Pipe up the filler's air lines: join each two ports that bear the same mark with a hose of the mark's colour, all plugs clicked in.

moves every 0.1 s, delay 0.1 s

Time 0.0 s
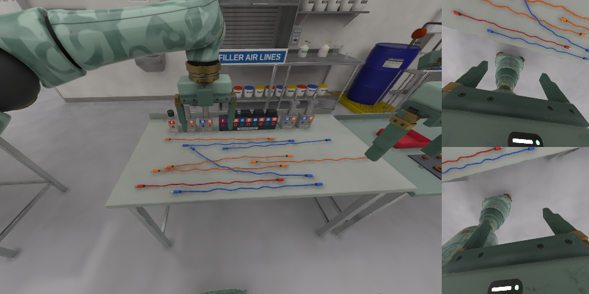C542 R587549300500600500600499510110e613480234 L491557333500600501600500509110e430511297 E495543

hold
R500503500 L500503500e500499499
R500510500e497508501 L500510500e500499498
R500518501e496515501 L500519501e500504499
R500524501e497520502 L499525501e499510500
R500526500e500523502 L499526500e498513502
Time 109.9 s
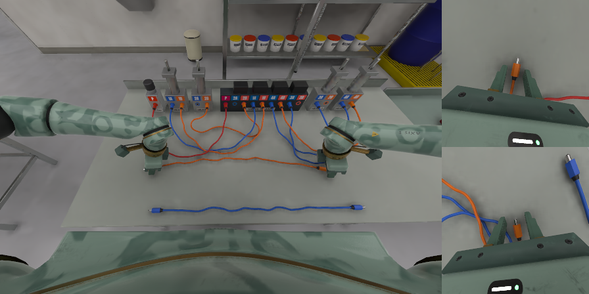C558 R603627306540591491479500402039e629541271 L435627308460591491477500597034e395545295 E500558

R486499503500500500492
R483500503
R484500503
R490500502
hold
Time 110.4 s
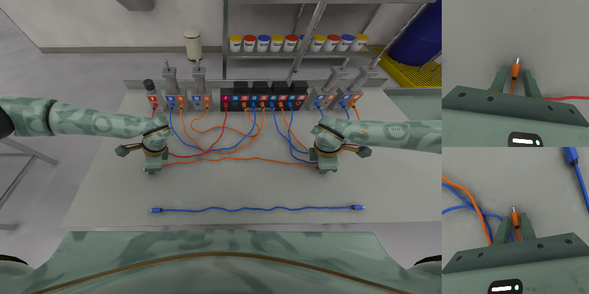C558 R596627308540591491479500402023e626542275 L435627308460591491477500597034e395545295 E500558

hold
R500499499500500500477 L500500500500500500466
hold
R500500500
L500499499
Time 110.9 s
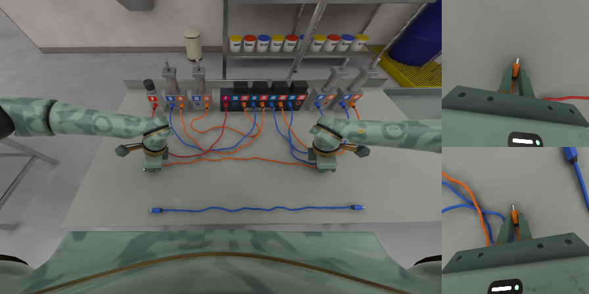C558 R595627308540591491479500402014e626542276 L435627308460591491477500597015e395545295 E500558

hold
hold
hold
R500490499 L500489500
R500477500 L500477500
R500462499 L500462500
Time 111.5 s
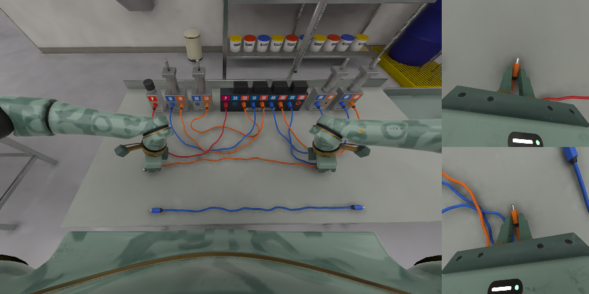C558 R595626308540591491479500402014e626542276 L435625308460591491477500597014e394544295 E500558

R500455499 L500455499
R500461499 L500460500
R500472500 L500471500
R500486500 L499486500
R500494500
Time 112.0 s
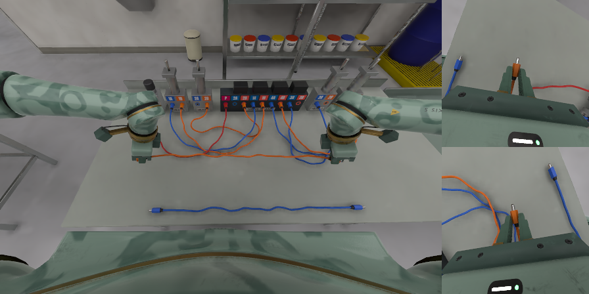C558 R595607308540591492479500402014e629533272 L435607308460591491477500597014e392532294 E500558

hold
hold
hold
R500500500
hold
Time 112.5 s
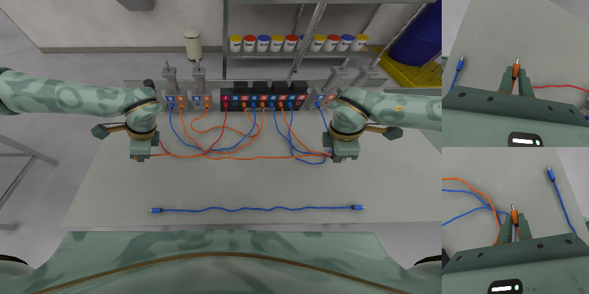C558 R595606308540591491479500402014e629532272 L435606308460591491477500597014e392532294 E500558

L500500499
hold
hold
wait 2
B500499500
B501493500
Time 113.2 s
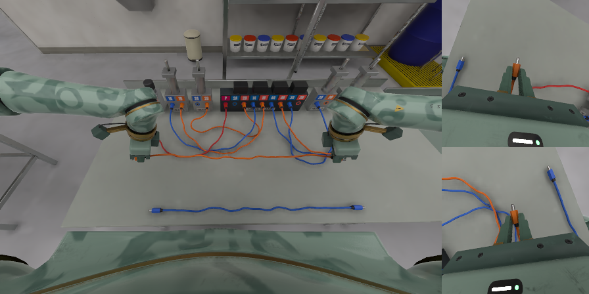C558 R595606308540591491479500402014e629532272 L435606308460591491477500597014e392532294 E500558

B502485500
B502475500
B503466499
B503458499
B504452499
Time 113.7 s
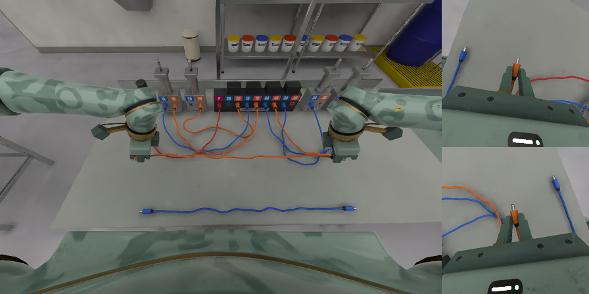C558 R596606308540591491479500402014e631532272 L435606308460591491477500597014e394532294 E500558

B504447500
B505443500
B505440499
B505439499
B505440499
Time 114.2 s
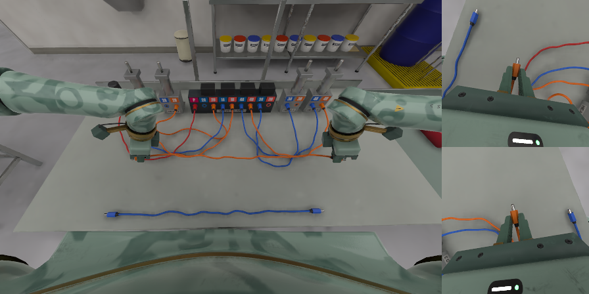C558 R595606308540591491479500402014e629532272 L435606308460591491477500597014e392532294 E500558

B505441500
B505444499
B504450499
B504456499
B503463500
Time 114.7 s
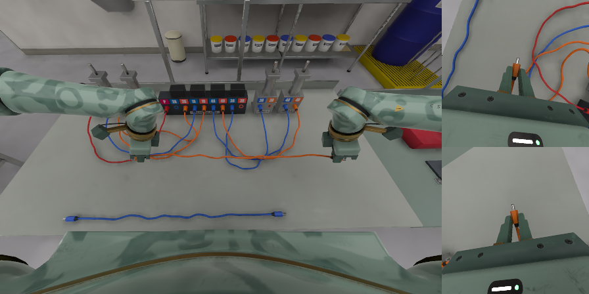C558 R595606308540591491479500402014e628532272 L435606308460591491477500597014e391532294 E500558

B503471500
B502480500
B501490500
hold
hold
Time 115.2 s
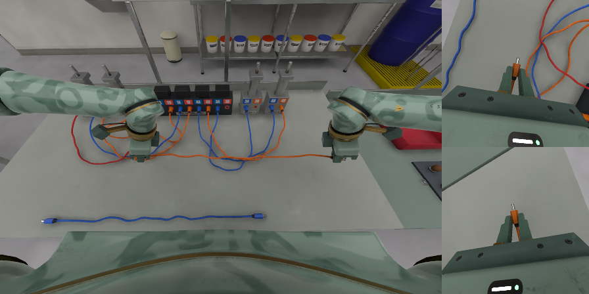C558 R595606308540591491479500402014e628532272 L435606308460591491477500597014e391532294 E500558

hold
hold
hold
hold
R499499500 L500499500
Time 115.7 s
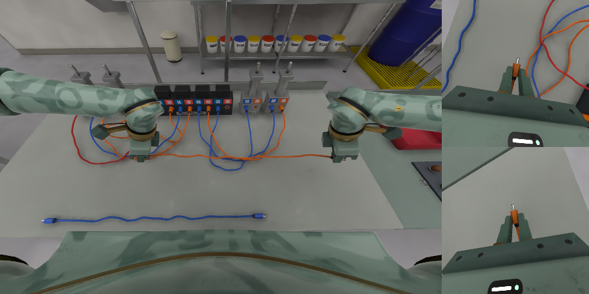C558 R595606308540591491479500402014e629532272 L435606308460591491477500597014e391532294 E500558

R498499505500497500500 L503498504500503500500
R495498511501493500500 L507498510501506500500
R491498519501489500500 L512499518502511500500
R487498525502485500500 L516499525502515500500
R485499529502483500500 L519499529502517500500
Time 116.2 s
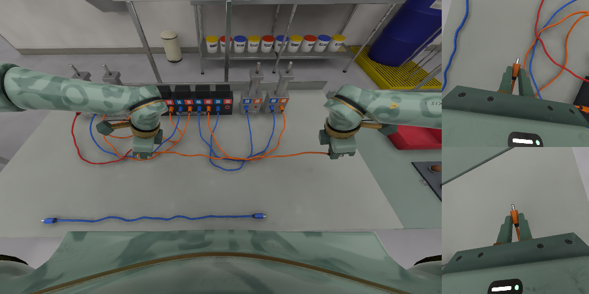C558 R593606312541591495488500401014e627532275 L437605312459591495485499599014e395531296 E500558

R485499531502482501500 L521498530502518500500
R484499531502481501500 L521498530503518500500
R483499531503481501500 L521499530503519499500
R483499531503481501500 L521500530502519499500
R483499531502481501500 L522499530502518499500
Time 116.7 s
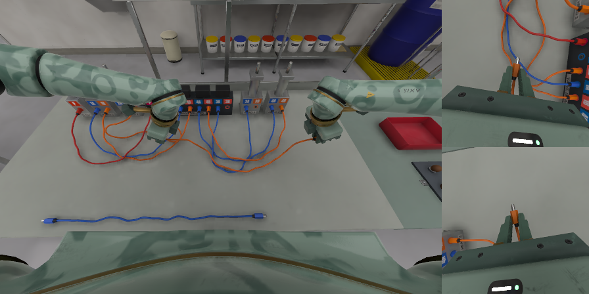C558 R585605328539591512521504402014e620531284 L448605327460591512518495598014e406528303 E500558

R483499530502481501500 L523499529503518499500
R482499528502482501500 L524499527503518499500
R481499525502481501500 L525500524503519499500
R480500523502481501500 L526500523502519498500
R480500520502481502500 L527500521502518498500
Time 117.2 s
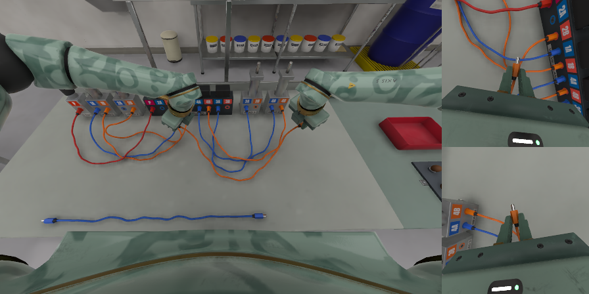C558 R577605343533591525549507413014e614531290 L459605341466591526546492589014e415527306 E500558

R479500519502482502500 L528500519502518498500
R478500517502482502500 L530500516502519498500
R477500515502481502500 L531500514502518498500
R476500513501481502500 L532500514502518498500
R477500512501481502500 L532501513502518498500e513509503
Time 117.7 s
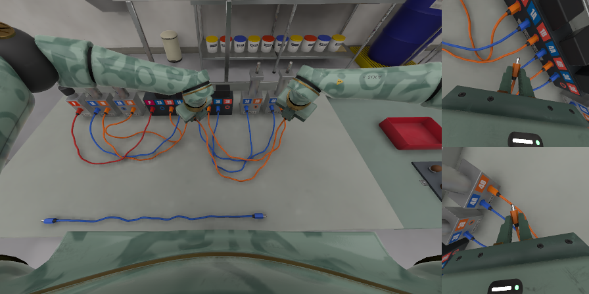C558 R566605353520591537575510435014e611532293 L474605351480590538572488568014e423529309 E500558

R477501512501481502500 L532501512502519498500e512510503
R476501512501481502500 L532501512502519498500
R476501512501482502500 L532501513501518498500
R476500512501482502500 L532501513501518497500
R476501511501481502500 L533501512501518497500
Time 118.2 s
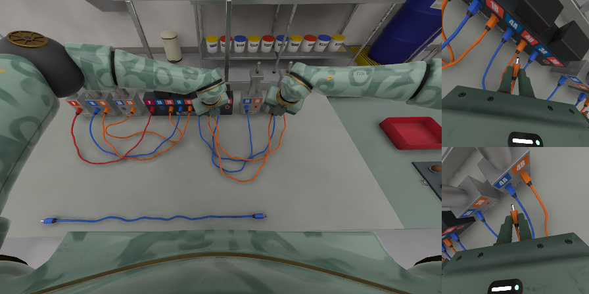C558 R553606360503591542592513464014e607534296 L490606359496589545590484540014e430533310 E500558

R477503511501481502500 L531503511501518497500
R480511512501483502500 L527511512501517498500
R485519513500486502500 L520519513501515498500
R491521510500490502500 L511522510501510498500
R496518507 L504519506501505499500
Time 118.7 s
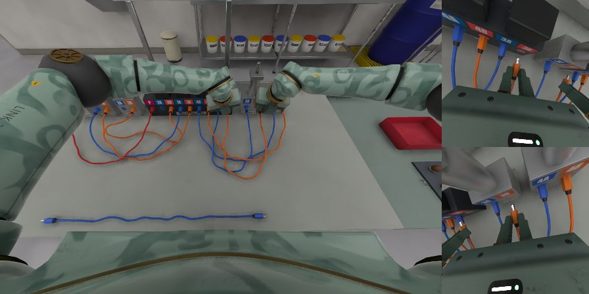C558 R541611367486590541599516498014e601538300 L507610366514589544598480507014e438540311 E500558

R499510502501498500500 L500511502
R500503500500499500500 L499503501500500500500
hold
hold
R501500503499500500500 L500500503500501500500
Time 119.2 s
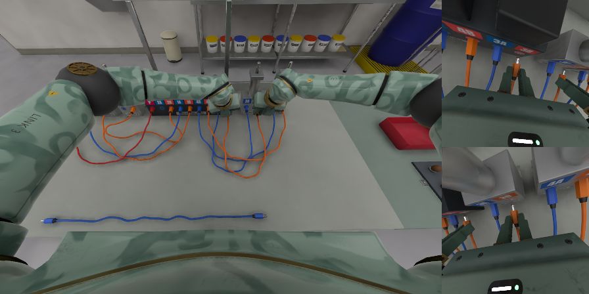C558 R540616369483590540598517503014e600542300 L508616368517588544598479503014e439544310 E500558

R502500507498500500500 L500500507500502500500
R501500510 L499499510
R500499511 L499499511
R500499512501501500500 L500499512501500500500
R500500515502501500500 L500500515502500500500
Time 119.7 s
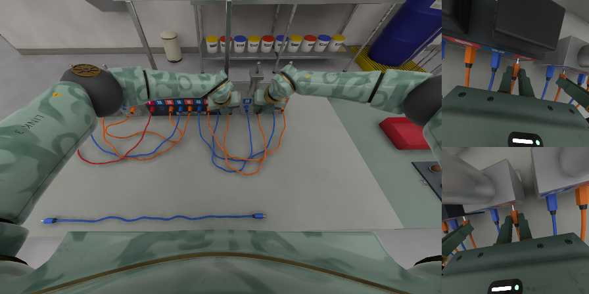C558 R541616372483591538598518503014e597542302 L508616372518589543598479501014e441545310 E500558

R500500516504501500500 L499500516504499500500
R500500518 L499500519
R500500516504501500500
hold
R501500510503500500500 L500500510503500499500
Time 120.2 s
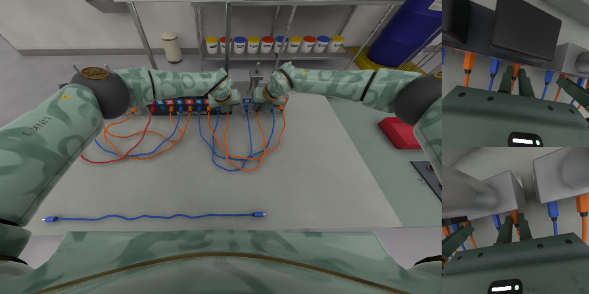C558 R541616376483591539598517502014e595543304 L508616376517588543598480502015e444546312 E500558

R501500506501500500500 L500500506502501499500
R501500502500500500500 L500500502501501499500
R500500499 L500500499500500500500
R500500499500500500500 L500500499500500500500
hold
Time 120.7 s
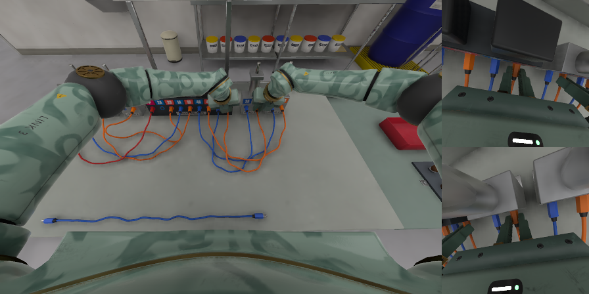C558 R541616375483591539598517502014e596542302 L508616374518588543598479501014e442545310 E500558

hold
hold
hold
R500500499500500500520 L500500499500500500520
hold
hold
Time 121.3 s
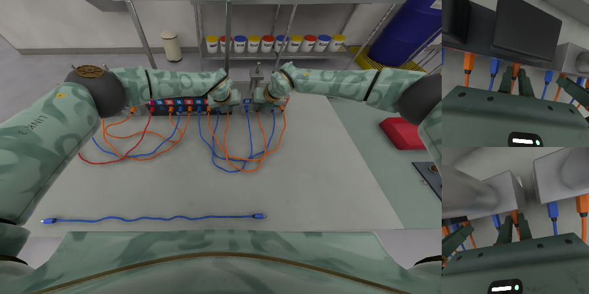C558 R541616375483591539598517503014e596542302 L508616374518588543598479501023e442545310 E500558

hold
hold
hold
hold
hold
R501495497 L499495497
